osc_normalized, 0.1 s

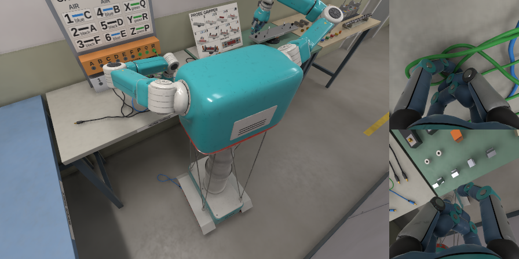R 401 -404 1118, 19 7 -98, -92 -33 -20, 0, tips 0 18 95, 15 0 123, 0 -16 67, -15 0 123. L 459 149 856, 25 18 -95, 78 55 30, 0, tips 0 -18 95, 6 0 119, 0 16 67, -5 0 118. Base. Camera -424 404 1597, 55 -29 -78, -45 -89 1

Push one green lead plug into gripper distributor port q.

[0.000, 0.000, 0.000, 0.000, 0.000, 0.000, 1.00, 0.000, 0.000, 0.000, 0.000, 0.000, 0.000, 0.000, 0.000, 0.000, 0.000, 0.000, 0.000, -0.001, 0.003, 0.016, 0.000, 0.001, -0.007, 1.00, 0.000, 0.000, 0.000, 0.000, 0.000, 0.000, 0.000, 0.000, 0.000, 0.000, 0.000, 0.000, 0.000, 0.000, 0.000]
